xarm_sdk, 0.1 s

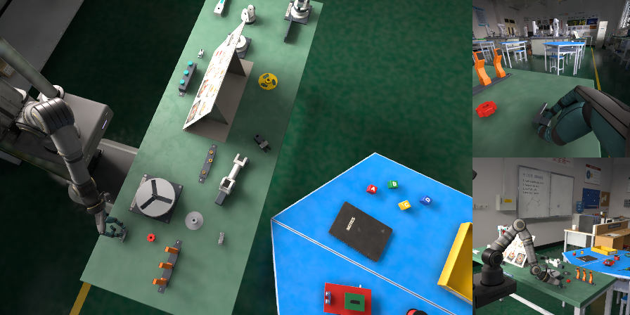R 419 -267 14, 71 0 -70, 1 -100 1, 6, tips 13 25 104, 13 52 105, 5 37 62. Base. Camera 874 -231 1212, -10 30 -95, 95 31 0
arm.set_servo_cartesian([418.8, -266.5, 14.3, 179.6, -45.4, 0.7])
arm.set_gripper_position(66)
arm.move_thumb(13.0, 25.4, 104.1)
arm.move_index(13.1, 51.6, 105.5)
arm.move_middle(5.5, 37.0, 62.1)
base.move(0.0, 0.0, 0.0)

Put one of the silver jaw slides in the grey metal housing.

arm.set_servo_cartesian([417.8, -266.2, 11.9, 179.6, -45.4, 0.7])
arm.set_gripper_position(15)
arm.move_thumb(13.0, 28.4, 104.1)
arm.move_index(14.1, 46.5, 105.4)
arm.move_middle(5.5, 37.0, 61.8)
base.move(-0.2, 0.3, 0.0)
